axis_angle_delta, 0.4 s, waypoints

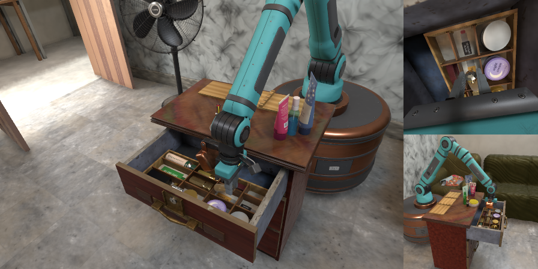R 827 149 528, 0 0 -100, 96 28 0, 25. Camera 1217 555 1152, -47 -65 -59, -77 63 -8

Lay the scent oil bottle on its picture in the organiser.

position: -0.1 0.3 -3.5; rotation: 0.82 0.52 -0.26 0.8; gripper: 2.1
